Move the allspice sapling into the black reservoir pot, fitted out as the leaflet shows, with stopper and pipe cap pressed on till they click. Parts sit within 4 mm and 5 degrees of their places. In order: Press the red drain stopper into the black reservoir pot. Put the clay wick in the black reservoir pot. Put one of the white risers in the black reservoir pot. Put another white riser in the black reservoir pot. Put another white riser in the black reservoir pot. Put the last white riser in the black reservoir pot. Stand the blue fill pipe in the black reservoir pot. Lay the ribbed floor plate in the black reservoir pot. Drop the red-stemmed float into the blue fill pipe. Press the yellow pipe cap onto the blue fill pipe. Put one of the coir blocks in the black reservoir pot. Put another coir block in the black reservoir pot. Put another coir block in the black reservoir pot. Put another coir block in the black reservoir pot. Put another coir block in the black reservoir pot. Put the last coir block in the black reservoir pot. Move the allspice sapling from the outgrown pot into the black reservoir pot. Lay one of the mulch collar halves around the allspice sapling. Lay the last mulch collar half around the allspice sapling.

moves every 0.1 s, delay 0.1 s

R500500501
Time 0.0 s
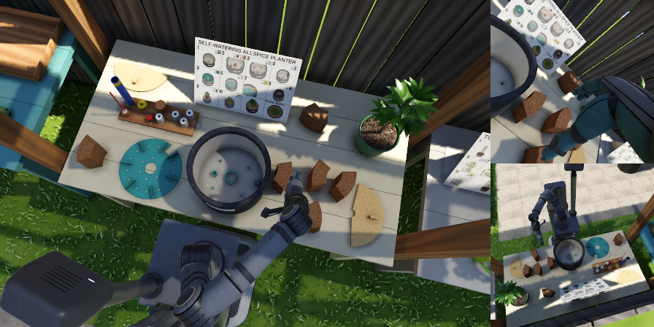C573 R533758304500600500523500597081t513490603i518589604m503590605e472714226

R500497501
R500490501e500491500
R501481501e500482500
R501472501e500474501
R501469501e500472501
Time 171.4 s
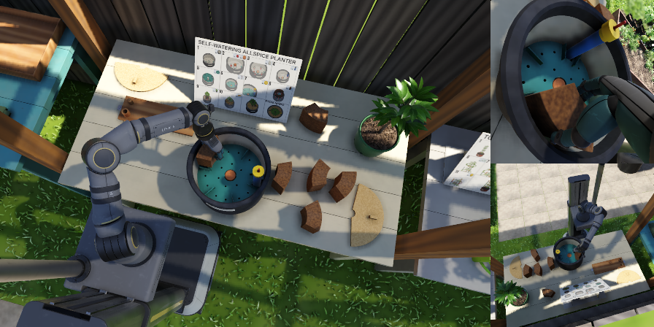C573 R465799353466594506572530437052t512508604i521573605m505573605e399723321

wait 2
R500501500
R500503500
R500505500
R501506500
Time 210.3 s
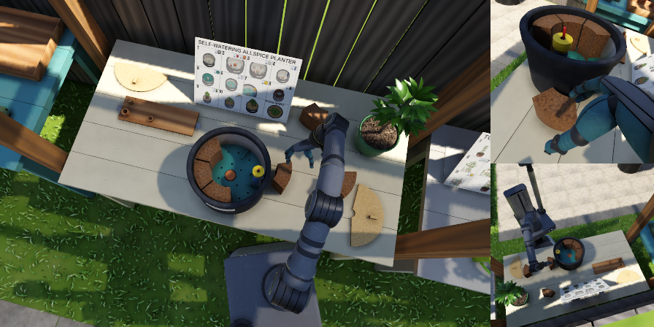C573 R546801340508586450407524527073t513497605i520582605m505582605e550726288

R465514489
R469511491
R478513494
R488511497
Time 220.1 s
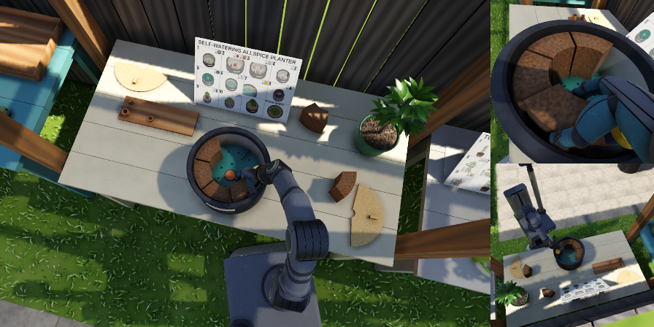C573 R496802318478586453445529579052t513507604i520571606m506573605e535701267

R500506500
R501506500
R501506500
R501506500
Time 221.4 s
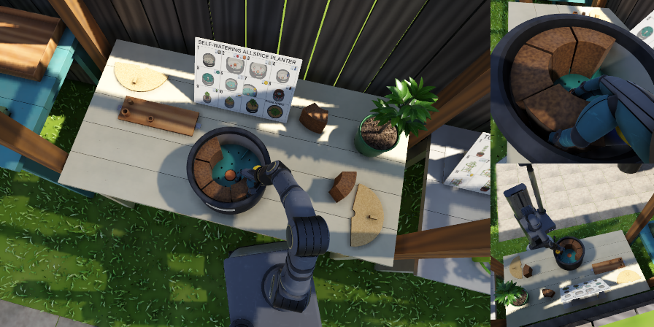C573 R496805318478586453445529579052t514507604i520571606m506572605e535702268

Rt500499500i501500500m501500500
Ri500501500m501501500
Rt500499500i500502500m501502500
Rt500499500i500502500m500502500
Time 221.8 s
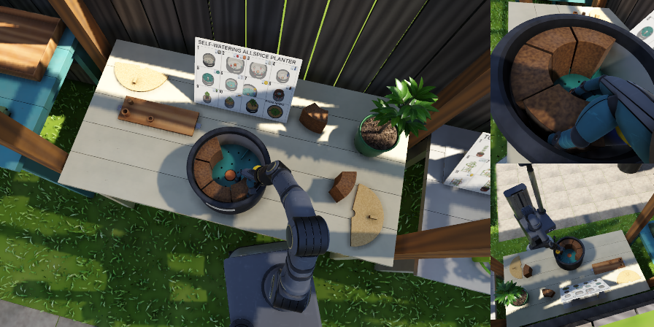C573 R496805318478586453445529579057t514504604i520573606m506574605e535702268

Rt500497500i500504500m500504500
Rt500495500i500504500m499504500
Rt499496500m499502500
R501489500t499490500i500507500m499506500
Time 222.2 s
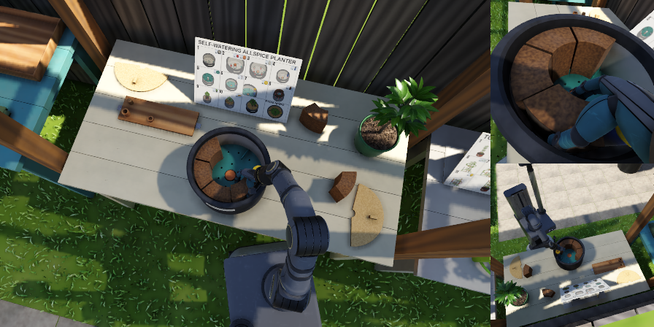C573 R496805318478586453445529579062t514503605i520577606m506578605e535702268

R501472500t499489499i500505500m500504500
R504453502501503499500
R509440504502507498500t500488498
R520438512503514496500t500488497
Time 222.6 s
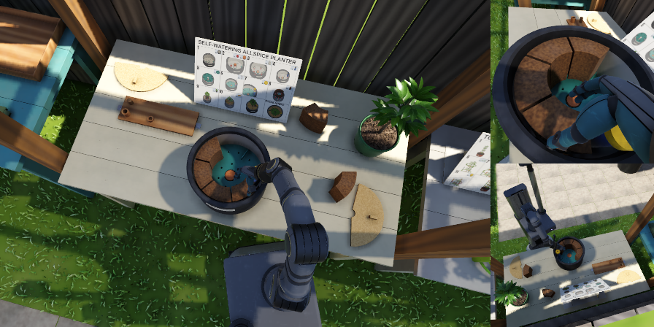C573 R497793319477586455448528581074t512495605i520582606m506582605e533697260

R531444522504519493500t500499500
R543461532504523491500t500504501
R551480538504525490500t500505501
R556497541503526490500
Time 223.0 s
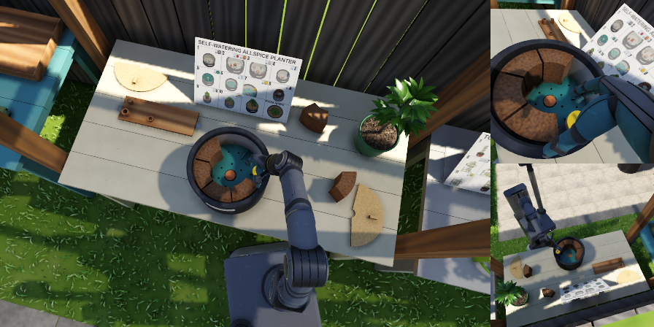C573 R509779328475590465471528592075t513495605i520582606m506582605e533695251

R557508543503526490500t500502500
R558514543502525490500
R557516544501525489500
R557517544500526489500
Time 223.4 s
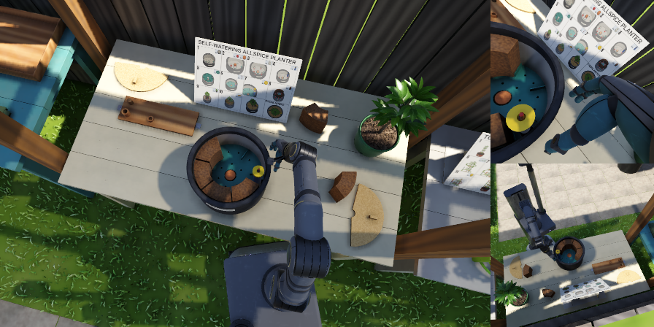C573 R528782343476594474502527596073t513497605i520582606m506582605e535697259

R557517544500526488500
R557518544499526488500
R557518544499525488500
R554522543498524489500
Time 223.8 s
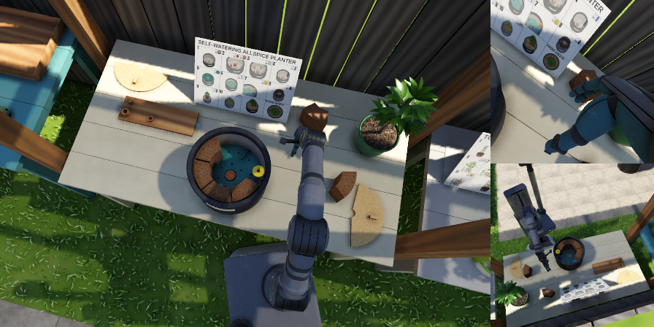C573 R546787358481596479533526591073t513497605i520582606m506582605e535704272

R552527540498522490500
R540532531498516493500
R526534520499510495500
R512528509
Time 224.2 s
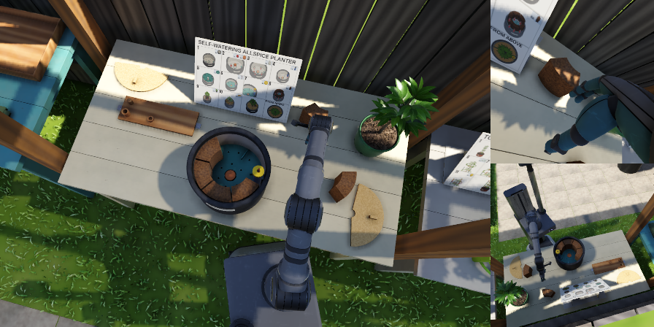C573 R561797369486597480553525581073t513497605i520582606m506582605e536717285

hold
R501507501
hold
hold
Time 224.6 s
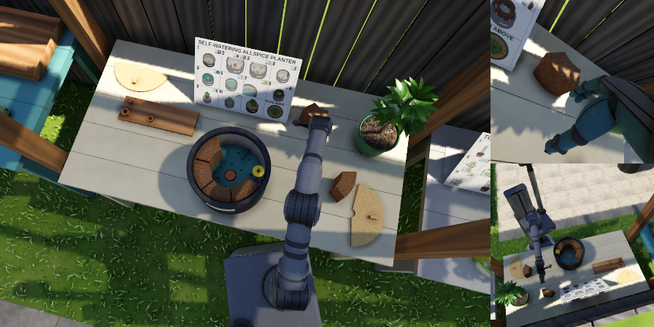C573 R562801370487597480555524580073t513497605i520582606m506582605e536719287

hold
B502499500
B511496500
B525490500
B539484500
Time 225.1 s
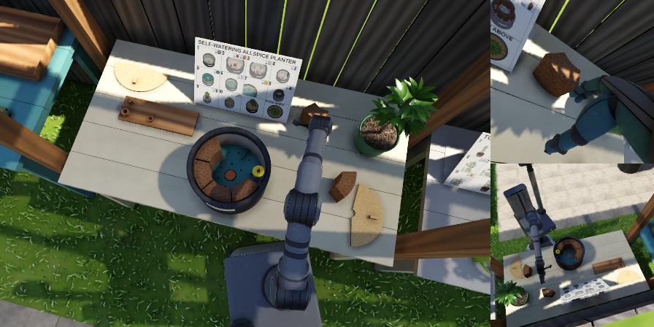C573 R562800372487597481555523580073t513497605i520582606m506582605e537719292

B547480500
B549480500
B543482500
B532486500
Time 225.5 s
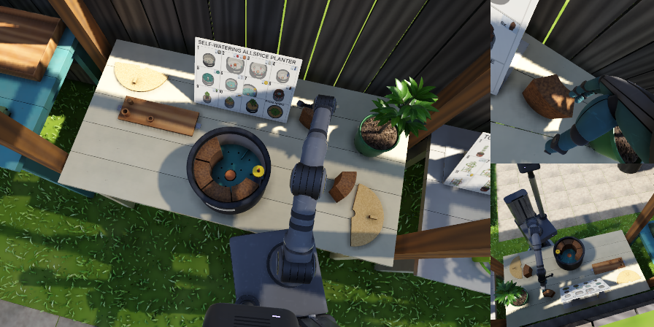C573 R567801393487597480555524580073t513497605i520582606m506582605e542719312

B517493500
hold
hold
hold
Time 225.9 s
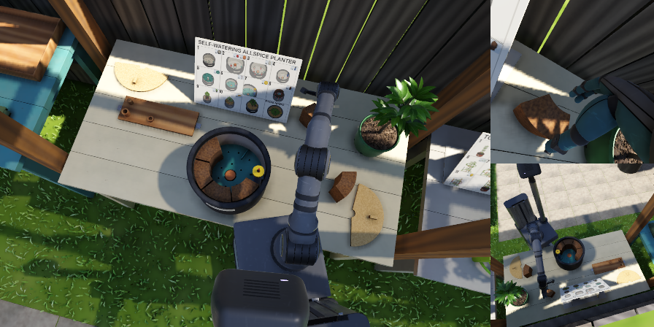C573 R569801400487597480555524580073t513497605i520582606m506582605e543719316

hold
hold
R500499500
hold
hold
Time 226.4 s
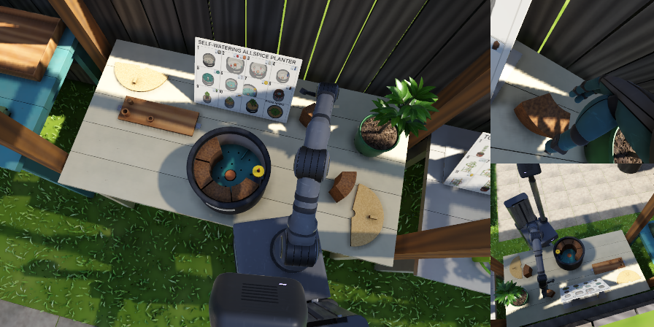C573 R569801400487597480555524580073t513497605i520582606m506582605e543719317

R501507501
R502514502
R502518502
R502516501
R501511500
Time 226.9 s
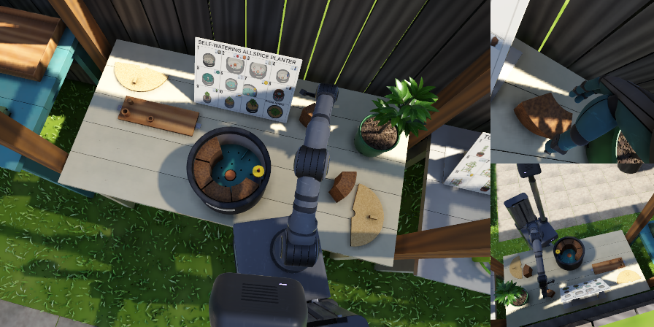C573 R569805400487597480555524580073t513497605i520582606m506582605e543722318

hold
R500502500
hold
hold
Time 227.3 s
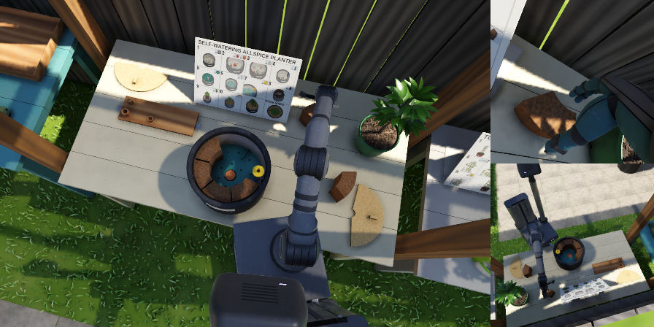C573 R569807400487597480555524580073t513497605i520582606m506582605e543722319

hold
R500509500
R500519500499501501500
R500528500
R500529501
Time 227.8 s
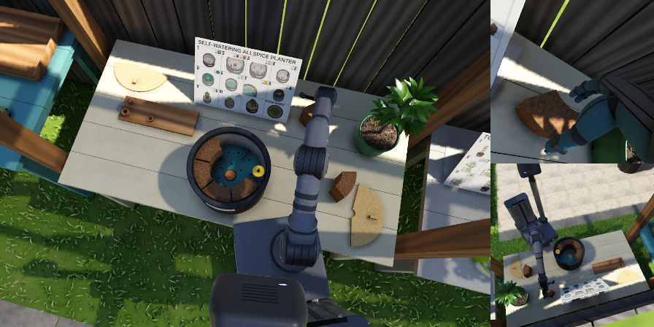C573 R569812400486597480555525580073t513497605i520582606m506582605e543725320

R500527500500500500500
R500522500t500502500i500499500m500498500
R500515500t500504500i500496500m500495500
R500508500t500504500
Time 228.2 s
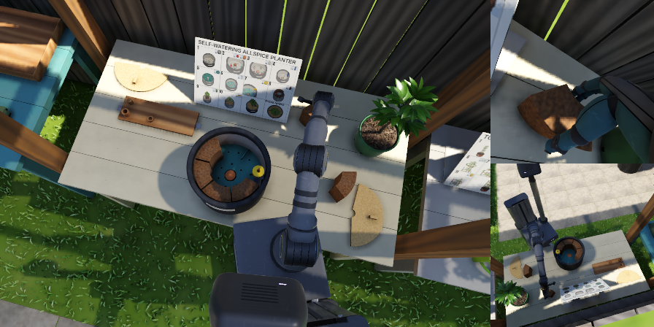C573 R569820400486597479555525580069t513499605i520580606m506580605e544729322

Rt500504500i500497500m500495500
Rt500504500i500497500m500495500
Rt500504500i500497500m500495500
Rt500504500i500497500m500495500
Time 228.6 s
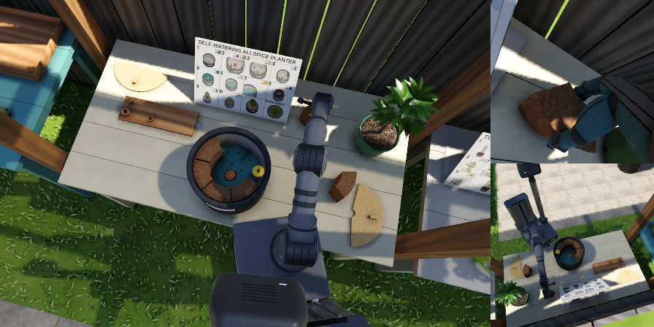C573 R569821400486597480555525580058t513504605i520575606m506574606e544729322

Rt500504500i500497500m499500500
Rt500499500i500497500m500501500
Ri500497500
R501500500t500506500i500499500m500496500
Rt501521499i499493500m500489499
Rt502533494i499486499m499484497
Rt502534493i499484499m499483496
Rt502534492i499482498m499480495
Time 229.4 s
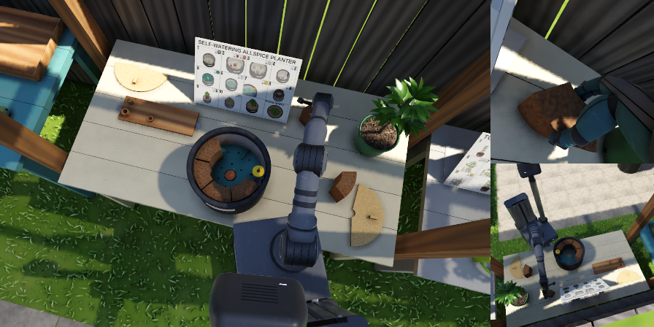C573 R569821400486597480555525580053t513508605i520574606m505574605e544729322

Ri498481498
hold
R500491499
R500476499
R496458500500494500500
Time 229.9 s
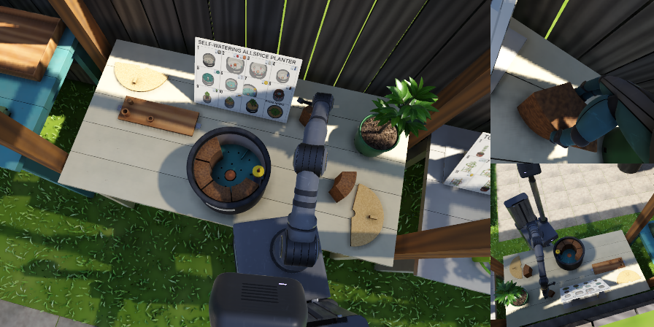C573 R569819400486597480555525580053t513508605i519573606m505573605e544728322

R489446500500485500500
R482446499500477500500
R477455499500471500500
R473466499499468500500
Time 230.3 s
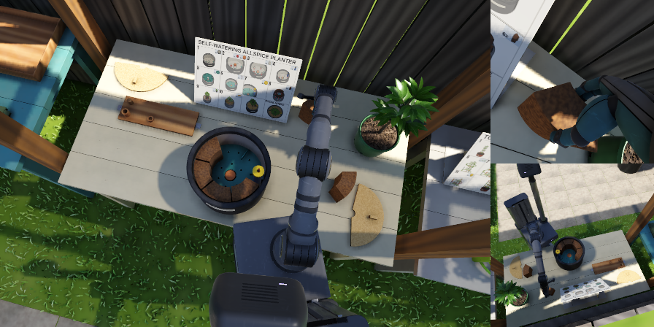C573 R565802400491597477537524590053t513508605i519573606m505573605e545719316

R471475498499467500500
R470479498499466501500
R470482498500466501500
R470483498500466501500
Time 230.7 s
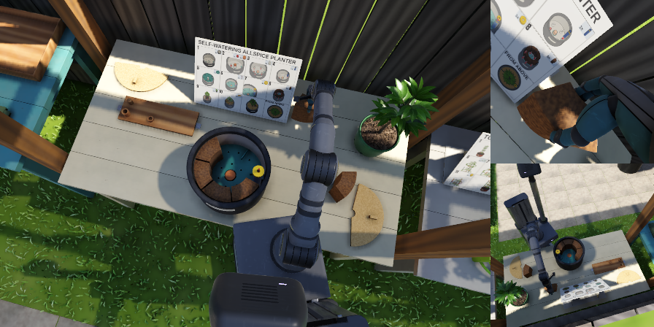C573 R555795399500597475500525597053t513508605i519573606m505573605e547715313

R470484498500467500500
R469484498499467500500
R469484497499467500500t501533492
R469484496499466500500
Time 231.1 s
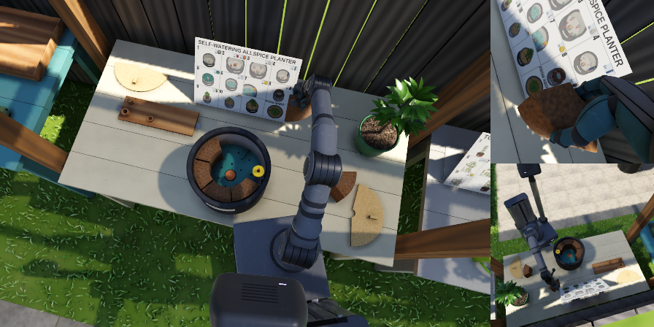C573 R545790398510597476464526590053t513508605i519573605m505573605e549715312

R469484496500466500500
R469484495500466501500
R469484494500467501500
R470484493499467500500
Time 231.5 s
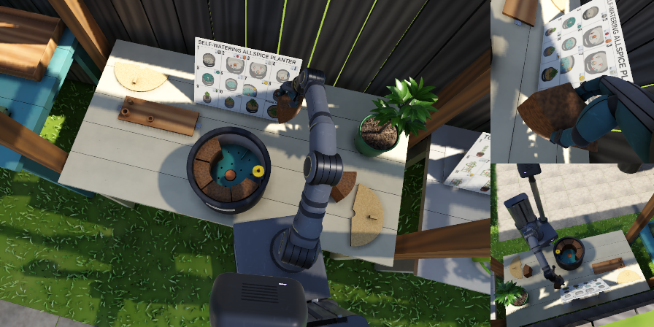C573 R535785396518597482433526569053t512508605i519573606m505573605e549715313

R471484491499467500500
R471484490499467500500
R472484489500467500500
R472483488500467500500
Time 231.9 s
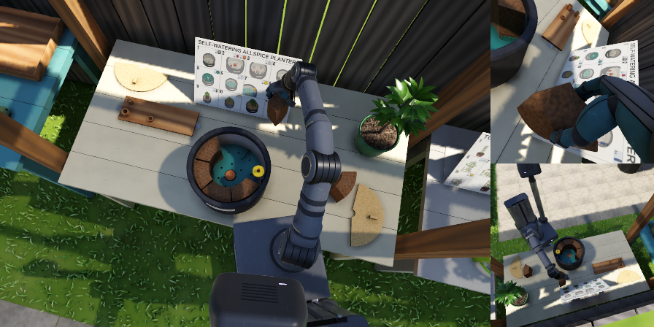C573 R526780393524596489412527539053t512508605i519573606m505573605e548717314

R472483487500466500500
R473483486500466500500
R474484485500466500500
R475484484500467500500
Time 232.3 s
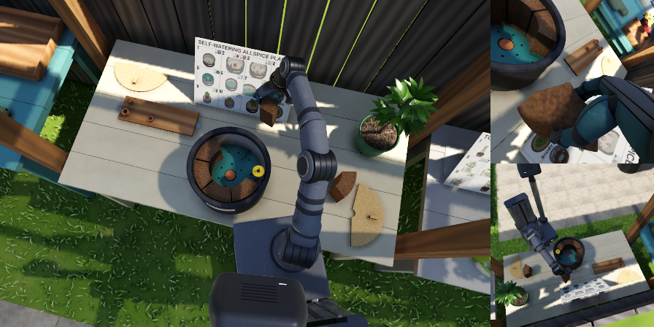C573 R517774389527596500404527502053t512508605i519573606m505573605e545718315

R475484483499467500500
R476484482500467500500
R477484481500467499500
R477483480500467500500
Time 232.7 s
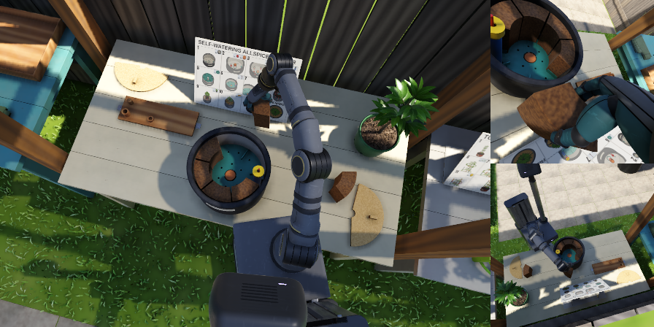C573 R508769384525596510410527466053t512508605i519573606m505573605e541718316

R478484479500467499500
R478484478499466500500
R479484478500466500500
R479484478500466500500
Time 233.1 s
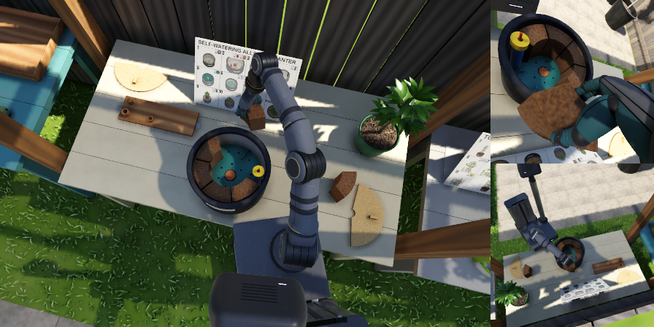C573 R501764377520596519430528435053t512508605i519573606m505573605e537717315

R480484478500467500500
R480484477500467499500
R479484477500467499500t501533492i500482498
R476488474500467500500
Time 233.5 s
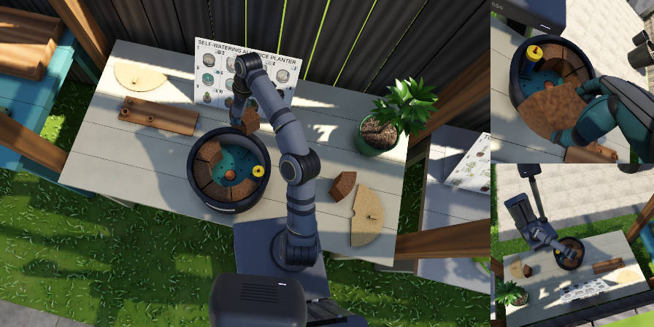C573 R494759370512596526460528413053t512508604i520573606m505573605e533715314

R472497471500469500500
R474509473500475500500
R483522481500484500500
R492524491
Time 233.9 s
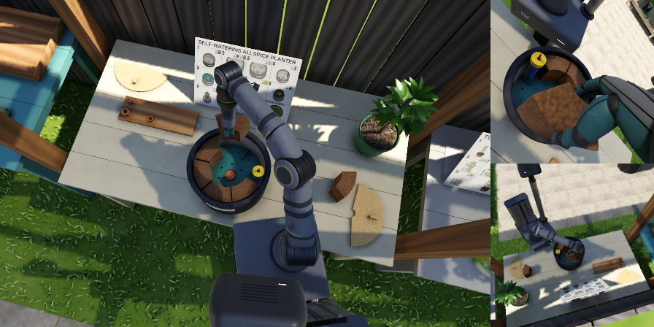C573 R485761361504596529488529405052t511508604i521573605m505573605e530713311

R499516497
hold
hold
hold
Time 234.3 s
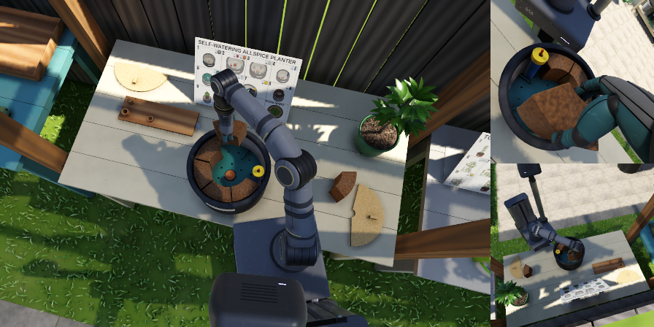C573 R485765360503596528490528405052t511508604i521573605m505573605e531713311

R503508499500502500500
R504519498500504500500t504533492i498482498
R504532498
R503541499
R502547500
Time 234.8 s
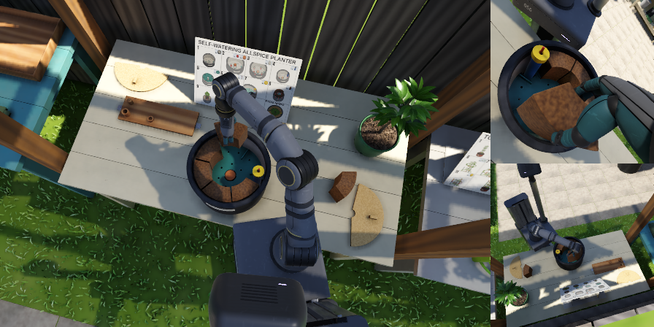C573 R485772360504596528487529405052t512508604i520573605m505573605e533713311

R501550501
R501548501
R501545501
R501538500
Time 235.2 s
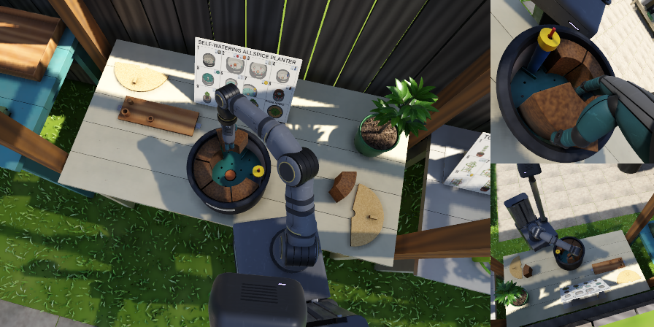C573 R486789360504596528486528405052t512508604i520573605m505573605e533717315

R501530500
R501518501
hold
hold
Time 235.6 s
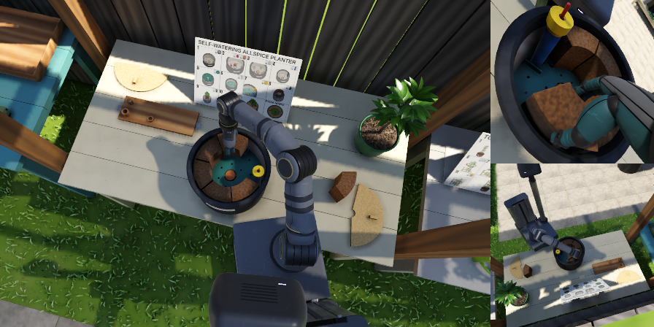C573 R486799360504596528486528405052t512508604i520573605m505573605e532720317

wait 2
R501500499
R500502500
R500505500501500501500
R500506500
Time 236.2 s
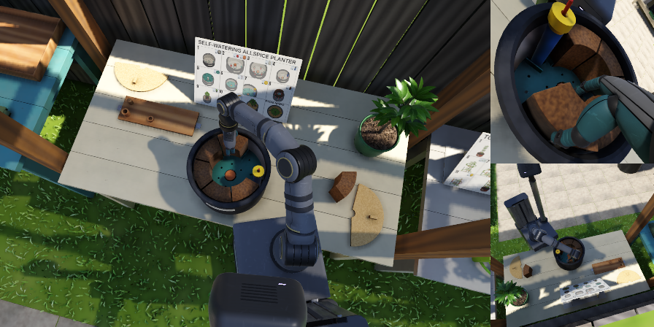C573 R486799360504596528486528405052t512508604i520573605m505573605e532720317

R501506500
R501506500
R501506500
R500506500
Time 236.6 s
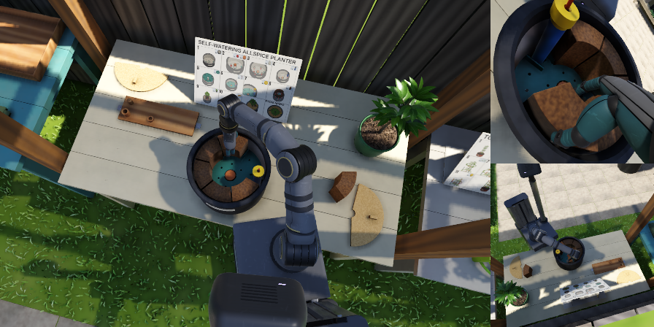C573 R486802361503596529486529405052t512508604i520573605m505573605e533721318

R501505500
R501505500
R501506500
R501506500
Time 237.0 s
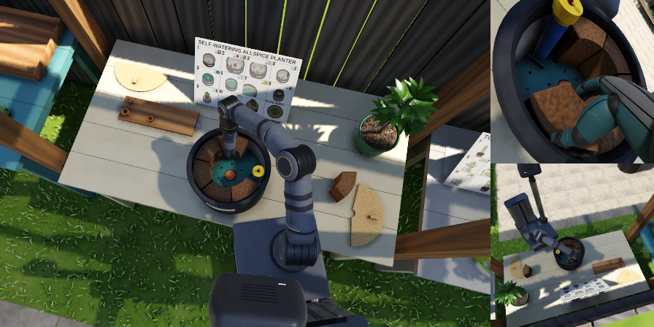C573 R486804361503596529486529405052t512508604i520573605m505573605e532722318

R501506500
R501505500
R501499500
hold
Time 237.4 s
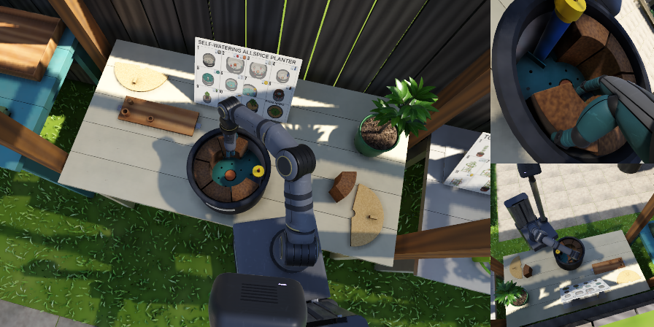C573 R486805360503596529486529405053t512508604i520572605m505573605e532722319

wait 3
Rt504534492m500481496
Rt504531494i498484499m500483497
Rt501514499i499493500m500492499
Rt499500500i501500500m499500500
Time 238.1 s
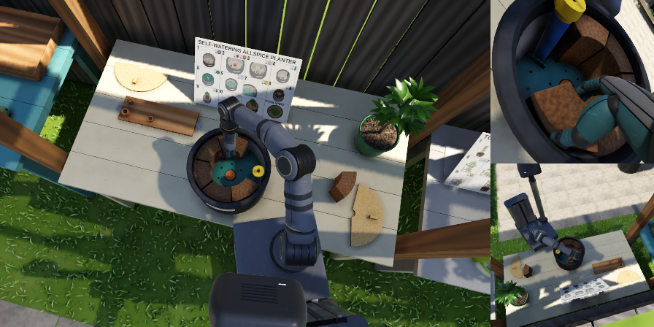C573 R486805361503596529486529405054t513507604i519573605m505573605e532722318

Rt499499500i500501500m500501500
Rt499499500i500501500m500502500
Rt499498500i500502500m500502500
Rt500496500i500503500m500503500
Rt500495500i500504500m500503500
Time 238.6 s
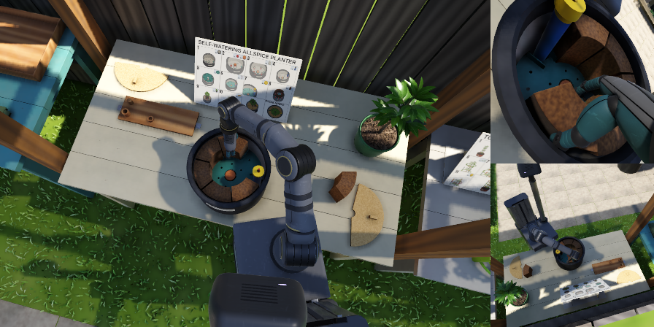C573 R486805360503596529486529405058t512506604i520576605m505576605e532722318

Rt500494499i500502500
R501489500i500499500m500499500
R501474501t499491499i500499500m500499500
R502456501500502500500t500485499i500503500m500503500
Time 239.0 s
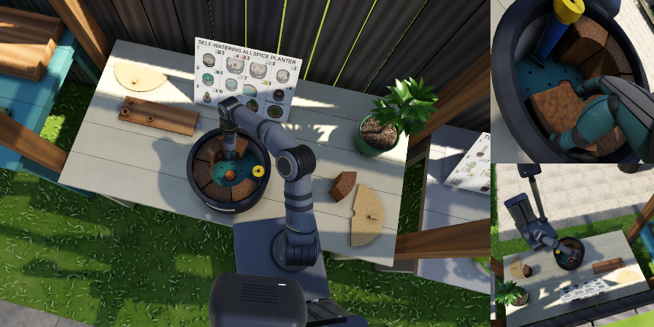C573 R486803360503596529486529405060t512505604i520577605m505577605e533721318

R505442500500505500500t500484499i500504500
R513437497499511500500t500484498m501504500
R524438493499517500500t500498500
R537449488499523500500t500506501
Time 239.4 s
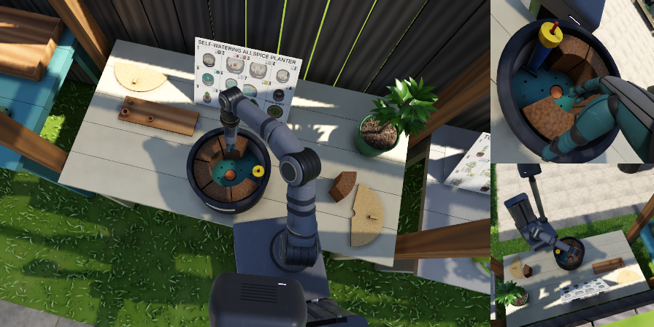C573 R489783360506596528477529407079t512490603i520581605m505581605e536713311

R549463484499528500500
R558480481498531500500
R563494480498532500500t500502500
R565504480498532500500
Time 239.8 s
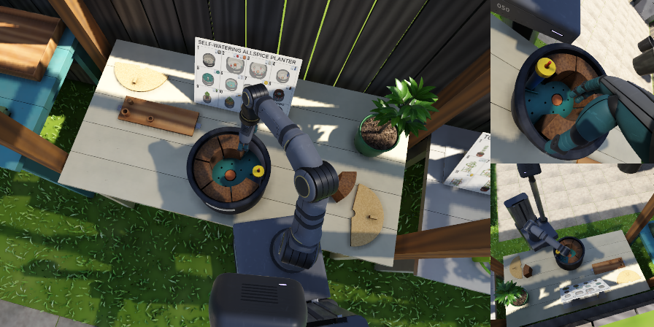C573 R507774354515596524448528420073t512496604i520581605m506582605e544702297

R565509480499532500500
R565511480499532500500
R565512480499532500500
R566512480499532500500
